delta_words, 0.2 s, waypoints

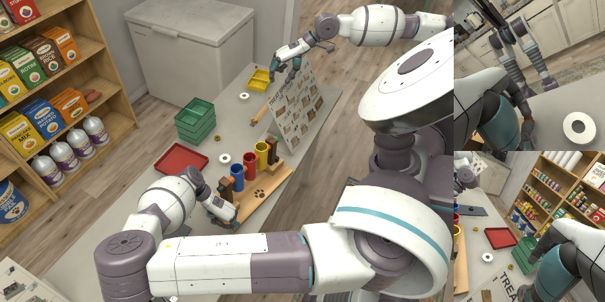R 175 751 1017, -20 98 -4, -97 -21 -10, 26, tips 21 26 153, 22 90 155, 9 54 93. L -65 1045 523, 4 100 -2, -95 5 30, 0, tips 24 -42 133, 28 -70 135, 8 -56 79. Base. Camera 1907, -4 76 65, 100 6 0

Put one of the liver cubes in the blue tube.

R right 0 tipaway 0t500500500i500500500m500500500 L right 13 up 52 away 7 tipnear 1 ccw 11 tipleft 1t501494498i501505497m500500500 B500500500
